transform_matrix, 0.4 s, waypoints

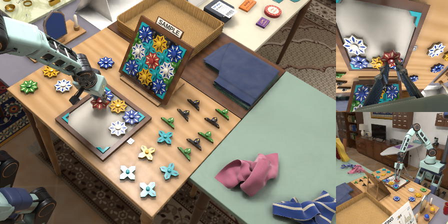R 498 -153 85, 35 14 -93, -38 93 0, 21. Base. Camera -37 -828 1142, 50 33 -80, 65 -75 9
matrix: -0.858 -0.379 0.346 0.498 -0.352 0.925 0.141 -0.153 -0.373 -0.001 -0.928 0.085; gripper: 0.021
base: 0.000 0.000 0.000

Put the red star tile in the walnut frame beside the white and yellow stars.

matrix: -0.845 -0.411 0.341 0.474 -0.382 0.912 0.153 -0.197 -0.373 -0.001 -0.928 0.076; gripper: 0.013
